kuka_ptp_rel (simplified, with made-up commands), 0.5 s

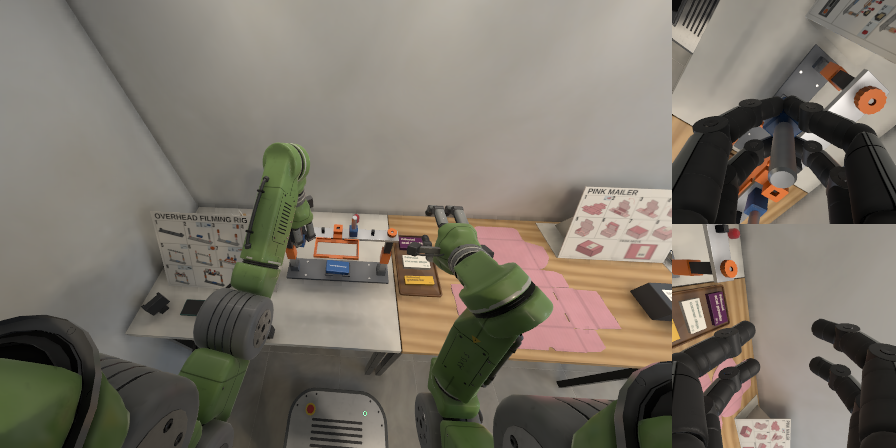R joints -1 -15 30 148 132 129 133, 458 -197 1250, 87 -1 -50, 50 2 87, 45, tips 18 -31 147, 18 31 147, -18 31 147, -18 -30 147. L joints -9 -10 93 34 106 163 -28, 505 134 1117, -1 1 -100, 79 61 -1, 0, tips 20 6 145, 18 -7 145, -18 -7 145, -18 6 146. Torso joints 824. Base. Camera 109 5 1666, 63 4 -77, 7 -100 0

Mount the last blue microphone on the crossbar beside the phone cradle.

R: PTP_REL {A1 -0.01, A2 0.18, A3 0.10, A4 0.10, A5 -0.40, A6 0.60, A7 -0.39}
R: GRIP(45.6)
L: PTP_REL {A1 -2.49, A2 33.10, A3 -13.00, A4 -19.57, A5 -1.23, A6 1.63, A7 5.60}
L: SET_index({index_x 0.0, index_y 0.0, index_z -1.0})
SET_torso({t1 -1.0})
